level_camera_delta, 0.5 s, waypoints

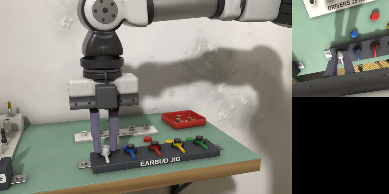R -72 202 447, -1 100 0, 96 1 27, 17. Camera 240, 0 25 97, 100 0 0

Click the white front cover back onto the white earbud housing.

R500512500500500500483
